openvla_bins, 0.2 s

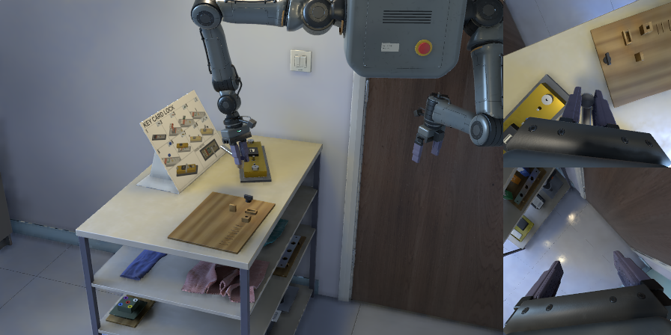R 640 -46 2248, -5 85 52, 82 -26 51, 94. L -35 -27 2184, 21 95 23, -78 30 -55, 24. Base. Camera 1040, -1 -90 -43

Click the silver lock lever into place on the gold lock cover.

128 128 128 128 128 128 255 134 118 149 125 104 111 38 128 128 128
